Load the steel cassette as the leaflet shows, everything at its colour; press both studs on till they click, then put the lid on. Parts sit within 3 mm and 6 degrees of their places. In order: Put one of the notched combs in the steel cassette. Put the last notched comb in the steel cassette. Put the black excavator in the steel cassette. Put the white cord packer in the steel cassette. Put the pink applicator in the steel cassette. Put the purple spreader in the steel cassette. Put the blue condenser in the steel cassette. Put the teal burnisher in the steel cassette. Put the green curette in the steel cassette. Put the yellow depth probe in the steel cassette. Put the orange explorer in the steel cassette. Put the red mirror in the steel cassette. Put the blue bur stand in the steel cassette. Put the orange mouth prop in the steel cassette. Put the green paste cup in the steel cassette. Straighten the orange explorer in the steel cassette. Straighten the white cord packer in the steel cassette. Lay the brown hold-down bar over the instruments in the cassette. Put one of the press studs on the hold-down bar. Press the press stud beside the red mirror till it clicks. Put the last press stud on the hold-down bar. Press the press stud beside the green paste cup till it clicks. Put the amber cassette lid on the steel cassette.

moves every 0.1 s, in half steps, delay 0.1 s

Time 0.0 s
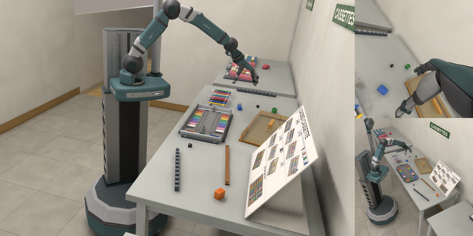C524 R604619650500600501600500503096t515488623i521606624m504606625e496529641

hold
Rm500498500
Ri498500500m500481499
Ri496500500m500456485
Ri495500500m501444462
Ri496500500m502456455
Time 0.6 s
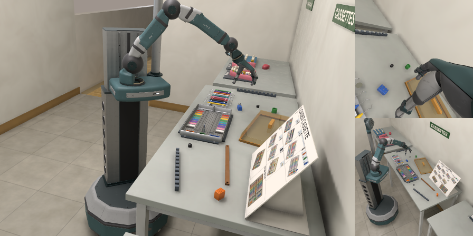C524 R604619650500600501600500503087t515488623i519605624m504575619e496529642

Rm502479467
Rm501495485
Rm501498493
Rt500501501i499498501m500500495
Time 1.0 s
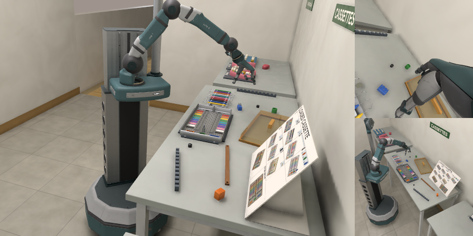C524 R604619650500600501600500503072t515488623i516605624m506544579e496529642

R508502494499498499500t500511501i500483501
R521506487494496497500t500512501i500487501
R538512476490492496500t500513501i500488500
R555518465486488494500t500509501i500489500
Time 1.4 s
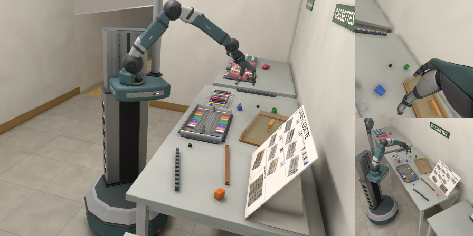C524 R607620649501600499600499506056t515496624i516591625m506544574e497530641

R568524455482484490500i500487500
R575530447479482490500t500503498i500487500
R575532439477482489500t500507499i500488500
R573534435477482489500t500510500i500488500
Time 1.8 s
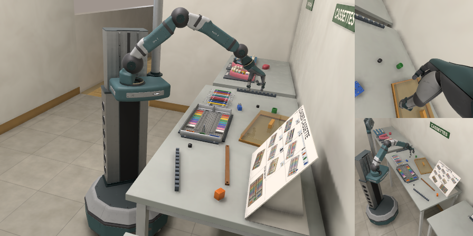C524 R621625638507599485598495518041t515505625i515578625m506544574e507538639

R571536432475482489500t500511500i500488500
R568540429475482489500t500511500i500495500
R562542426473482490500t500510500i500495500
R558542425473484490500t500510500
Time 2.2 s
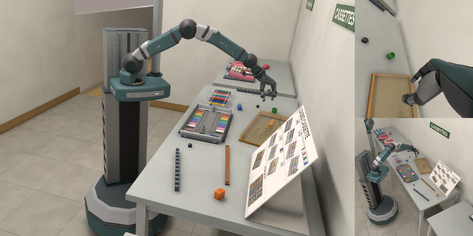C524 R636633624517594470595493531023t515517625i516567626m506543574e518551634

R554544424472484492500t500511500
R549546419470484490500t500510498i501488497m500500499
R542544424472486492500t500505500i499500500m501500500
R534538432475488494500t501508498i501492498m500500499
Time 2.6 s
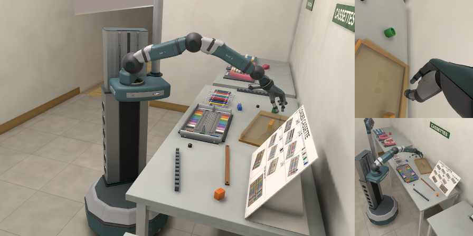C524 R647642607526585454590496543007t515529624i516559624m506543574e526566629

R524530445480490494500t500500501i499506501m500500501
R515522459484492496500
R508512477490496496500t499497501
R501506490496498499500
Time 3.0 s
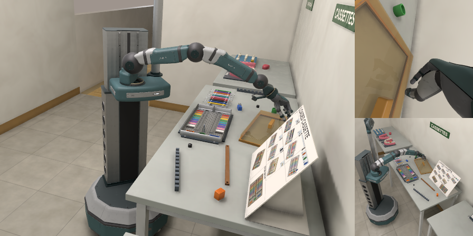C524 R652648596531577445587500549008t516530624i515563625m506544575e529577624

hold
hold
hold
B501500503
B502500512
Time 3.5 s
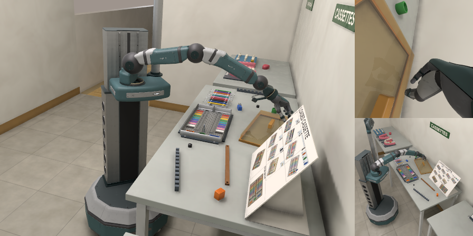C524 R652648596532577444587500550009t515530625i515564625m506544575e529578624

B504500524
R500500503 B507500537
R500500503 B509500547
R501500501 B511501557
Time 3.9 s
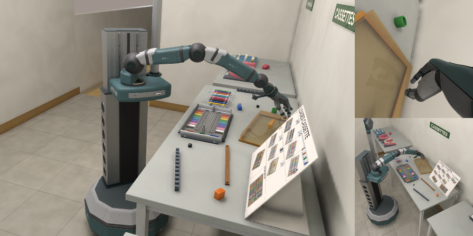C524 R657648611536577447583500556009t515530625i515564625m506544575e532578628

B512501565
R500498503 B513501572
B514501576
R499500501 B515501580
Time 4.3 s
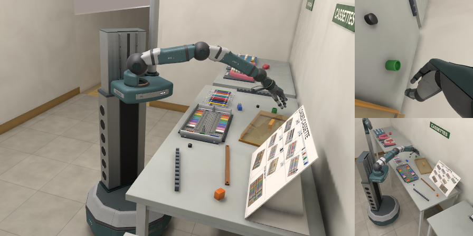C524 R664648648545577455570500571009t515530625i515564625m506544575e537578640

B515501581
B515501581
B514501578
B514501574
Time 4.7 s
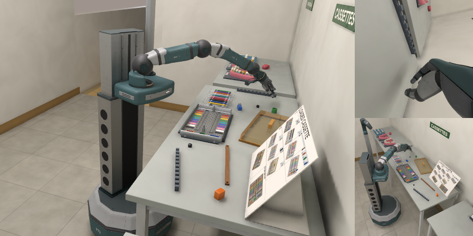C524 R662648695555577467552500586009t515530625i515564625m506544575e541578657

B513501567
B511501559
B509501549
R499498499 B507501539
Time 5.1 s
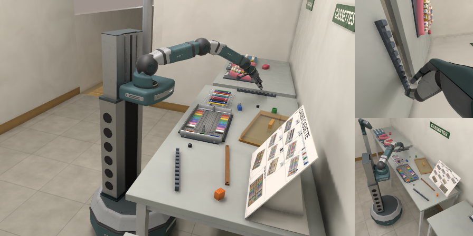C524 R652648730560577478535500594009t515530625i515564625m506544575e540578672

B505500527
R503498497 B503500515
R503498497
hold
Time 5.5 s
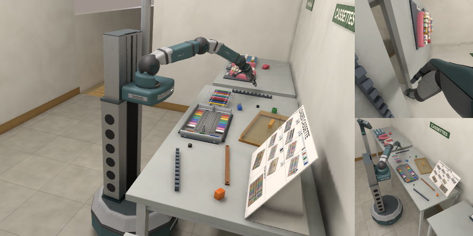C524 R648648743562577482528500596009t515530625i515564625m506544575e540578678

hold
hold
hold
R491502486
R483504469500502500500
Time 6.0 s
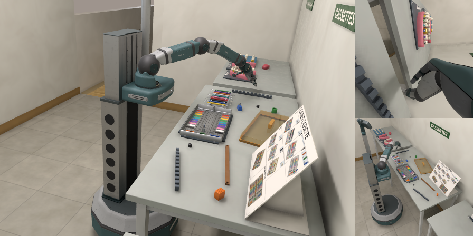C524 R648648742561577482528500596009t515530625i515564625m506544575e540578678

R473504453500504500500
R469506446500504500500
R472508452500504500500
R480506463
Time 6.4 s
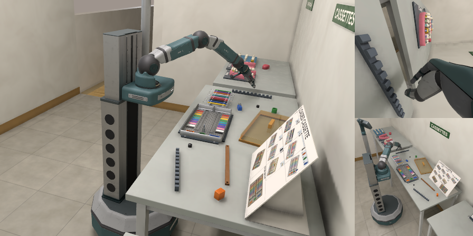C524 R643649734561576480530500595009t515530625i515564625m506544575e537567674

R490504479
hold
hold
R501498499
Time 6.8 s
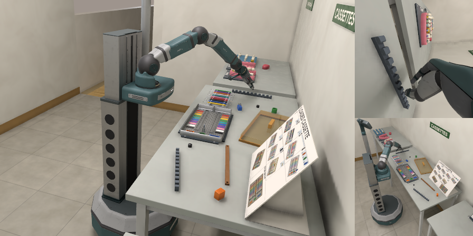C524 R640650729561576480532500595009t515530625i515564625m506544575e536563672

hold
hold
R500512500
R500526500
R500534500
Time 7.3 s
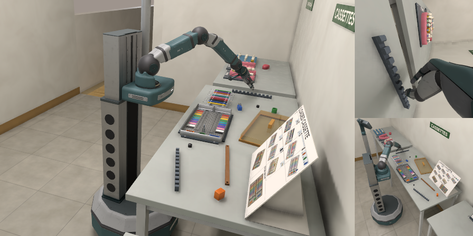C524 R640652729561576479532500595009t515530625i515564625m506544575e536563672

R500536500
R499530499
R499522499
R500510500
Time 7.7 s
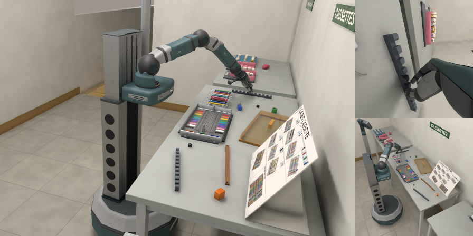C524 R640658729561577479532500595009t515530625i515564625m506544575e538567673

hold
R500500500
Rt500506500i500496500
hold
Rt500506500
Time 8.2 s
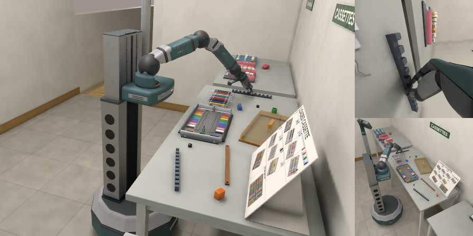C524 R640659729561576479532500595006t515532625i515562625m506544575e538568674

Rt500506500i501496500
Rt500503499i500498499m500500499
Rt500504499i500496499m500500497
hold
Rt501505499i501494499m500500497
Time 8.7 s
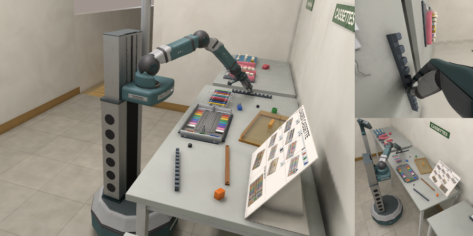C524 R640659729561576479532500595002t515535625i515561625m506544573e538568674

Rm500500497
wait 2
R500484500t500506498m500500498
R500464497
R497438489500502500500
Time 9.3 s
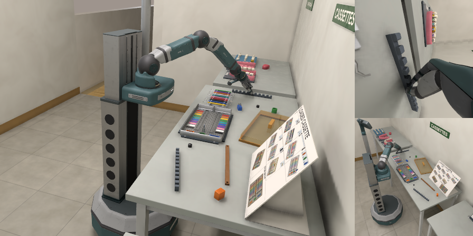C524 R640658729561577479532500595002t515535625i516560626m506544570e538568673

R491426472500504500500
R484432445500506500500
R477450418501510499500
R474472398503512500500
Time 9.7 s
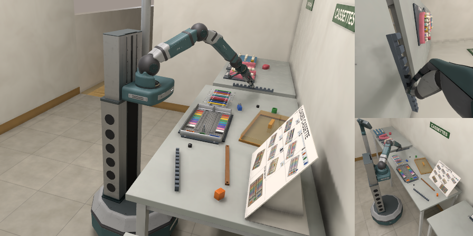C524 R638645724561576478534500594002t515535625i516560626m506544569e534556669

R473490391501514501500
R473500388500514500500
R473500388500514500500
R471500387500516500500
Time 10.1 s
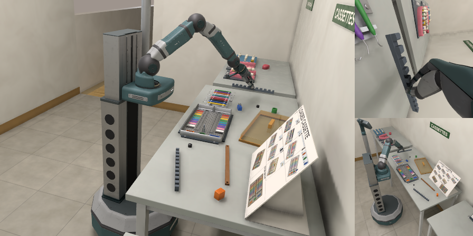C524 R632642702559576474542498591002t515535625i516560626m506544568e529544660

R473500388501516501500
R473500388500518500500
R474500387500518500500
R473500386500518500500
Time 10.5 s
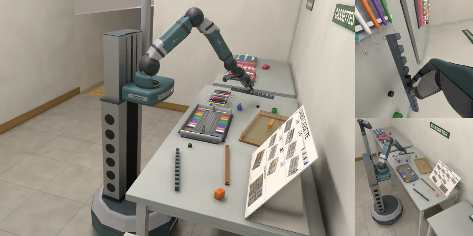C524 R625642680556576468553497585002t515535625i516560626m506544568e525537651

R473500388500520500500
R473500388500520500500
R474498387500520500500
R473498386501522499500
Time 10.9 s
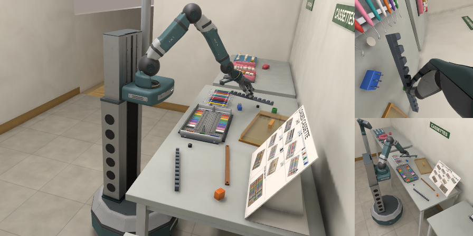C524 R619642657551576461563497577002t515535625i516560626m506544568e521532643

R471500387501522499500
R473500388500522500500
R473500388500522500500
R473500386500524500500
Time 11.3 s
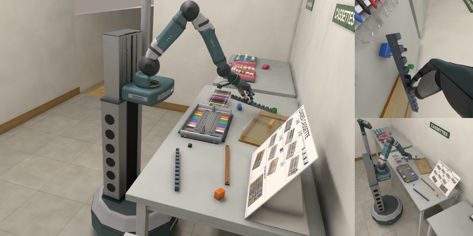C524 R613642635545576454575496566002t515535625i516560626m506544568e517529635

R473498386500524500500
R471500387499524499500
R471500387499524499500
R471500387499524499500
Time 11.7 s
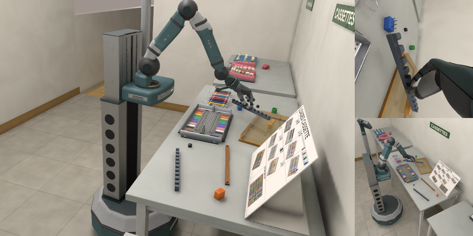C524 R606642612538577448585495553002t515535625i516560626m506544568e515528628

R473498386501526499500
R471498387501526499500
R471498387499524499500
R471500387499524499500
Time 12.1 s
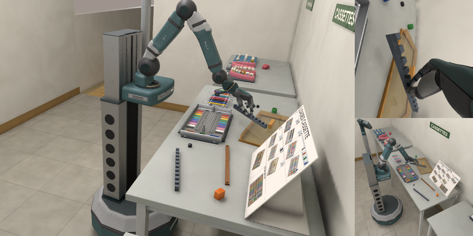C524 R600642589528577442593493537002t515535625i516560626m506544568e513527620

R471500387500524500500
R471500387500524500500
R469500387499524499500t501505499
R470498386499524499500
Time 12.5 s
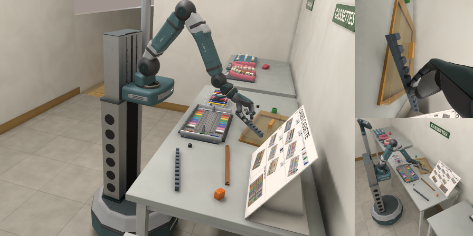C524 R594642567519577438598493521002t515535625i516560626m506544568e512528612

R471498387499522499500
R470498388499522499500
R470500388499522499500
R470500388500522497500
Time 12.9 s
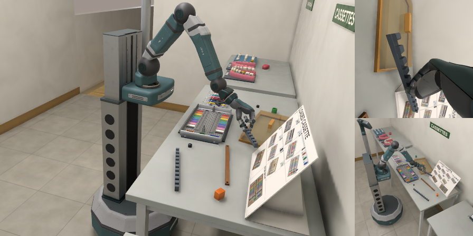C524 R587642544509576436600492505002t516535625i516560626m506544568e511531604

R470500388499520499500
R467498388499520499500
R463498393499520499500
R443500407499520499500
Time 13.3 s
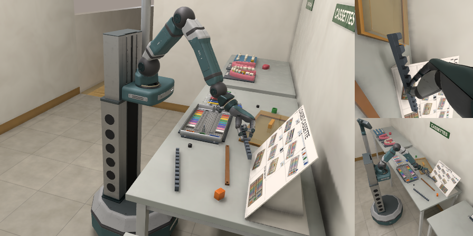C524 R581642521501576435599491490002t516535625i516560626m506544568e510535595

R423498424499520499500
R405498454499520499500
R392498478499518499500
R387500495500518500500
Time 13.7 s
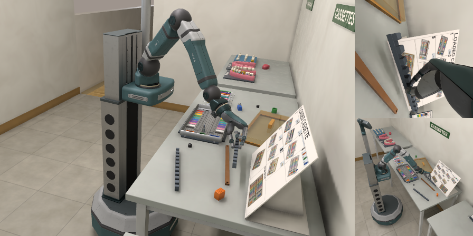C524 R566642506492576435597489476002t516535625i516560626m506544568e505536589

R385500502500518500500
R385500505499518499500
R385498505499520499500
R384500503500520500500
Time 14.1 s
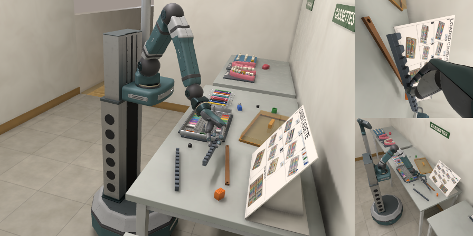C524 R543642506485576436593488464002t516535625i516560626m506544568e496531591

R385500502500522500500
R384500503500522500500
R384500503500524500500
R384500503500524500500
